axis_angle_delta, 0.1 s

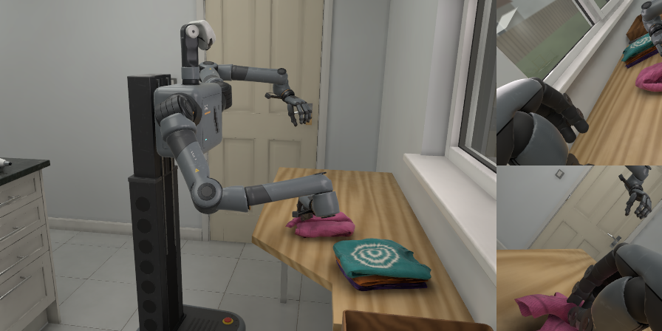R 484 -84 59, -18 47 -86, -32 80 50, 0, tips 18 45 120, 25 60 125, 6 59 124, -13 54 121. L 392 452 307, 25 -23 -94, -69 64 -34, 35, tips 16 -21 124, 26 -73 125, 6 -73 125, -15 -73 121. Base. Camera 626 -1461 614, -23 94 -26, 97 24 0

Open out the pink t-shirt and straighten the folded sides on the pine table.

right position: -0.1 0.4 1.2; rotation: -0.97 -0.26 0.01 2.9; thumb: 0.4 2.7 -1.6; index: -0.2 -2.3 -1.0; middle: 0.0 -1.3 -0.6; ring: 0.0 -0.1 0.0
left position: 0.0 0.0 0.0; gripper: 3.5; thumb: 0.0 0.0 0.0; index: 0.0 0.1 0.0; middle: 0.0 0.0 0.0; ring: 0.0 0.0 0.0
base: 0.0 0.0 0.0
